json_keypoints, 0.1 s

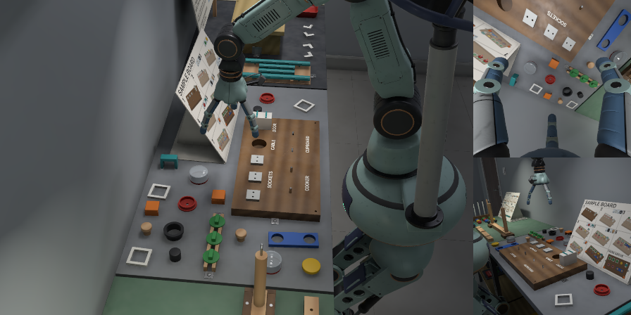R 408 -39 1025, 0 0 -100, 0 100 0, 142, tips 0 -82 147, 71 41 147, -71 41 147. Base. Camera 263 1241 1982, 8 -76 -64, -99 -10 0
{"arm": {"points": [407.6, -39.4, 1144.8, 407.6, -120.5, 1024.9, 407.7, 41.6, 1024.8], "thumb": [0.0, -81.8, 146.7], "index": [70.7, 40.7, 146.7], "middle": [-70.7, 40.8, 146.7]}, "base": [0.0, 0.0, 0.000]}

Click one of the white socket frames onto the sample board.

{"arm": {"points": [406.2, -39.4, 1137.9, 406.2, -120.5, 1017.8, 406.2, 41.6, 1017.9]}, "base": [0.0, 0.1, 0.000]}
